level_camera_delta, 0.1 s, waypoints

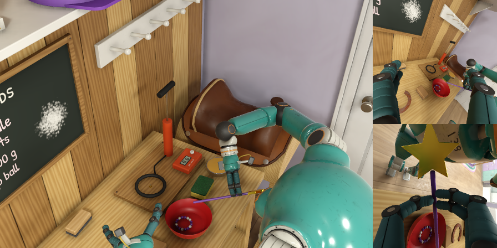R 178 1141 1016, 17 70 -69, -19 -67 -72, 3, tips 0 -11 129, 12 9 130, -12 9 130. L -140 903 723, -16 21 96, 89 -38 24, 126, tips 0 75 145, 12 -74 147, -12 -74 147. Camera 1290, 0 63 78, 100 0 0

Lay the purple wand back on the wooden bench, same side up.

R510530559502483513497t500513492i500488492m500489494 L500500499500500500500
